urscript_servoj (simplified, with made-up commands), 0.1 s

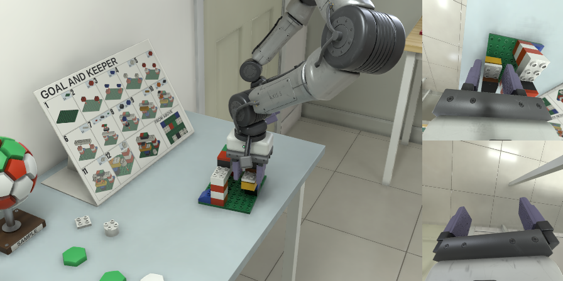R joints -48 1 3 86 25 -66 1, -101 -195 684, -37 36 -85, 37 90 22, 94. L joints -17 68 -53 121 21 -55 124, 128 353 834, -1 0 -100, 87 -50 -1, 42. Torso joints 522. Base. Camera 393 1302 1492, -16 -85 -50, -98 19 -1
right: servoj([-0.8305, 0.0094, 0.0529, 1.5078, 0.4397, -1.1470, 0.0192])
right: rq_move(0)
left: servoj([-0.2964, 1.1838, -0.9321, 2.1099, 0.3724, -0.9646, 2.1597])
left: rq_move(141)
set_torso([0.522])
set_base([0.000, 0.000, 0.0000])

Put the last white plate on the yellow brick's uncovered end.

left: servoj([-0.3062, 1.2290, -0.9205, 2.1767, 0.3801, -0.9871, 2.1762])
left: rq_move(124)
set_base([0.000, 0.000, -0.0001])
